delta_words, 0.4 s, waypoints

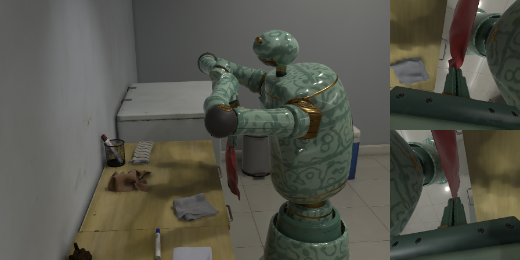R 116 538 1622, 12 99 1, -99 12 -3, 2. L 122 541 1415, 13 99 0, 99 -13 4, 2. Base. Camera 1482, -1 33 94, 100 3 0

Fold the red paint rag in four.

R left 25 down 8 tipaway 0 open 1 L left 24 down 8 near 1 tipaway 0 close 1 B500500500
